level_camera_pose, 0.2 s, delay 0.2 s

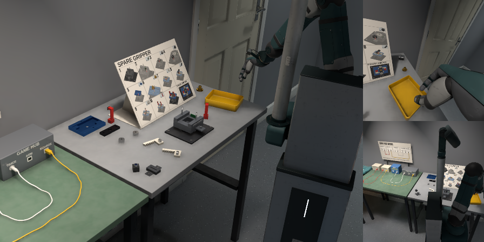R 323 849 1955, -44 90 -3, -1 3 100, 7, tips 15 31 124, 15 63 126, 7 44 74. Base. Camera 1017, 3 49 87, 100 -6 0
R581712739456590497499503600007t500500500i500500500m500500500 B500500500

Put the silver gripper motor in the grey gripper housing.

R581712739457590497499503600007 B600506569
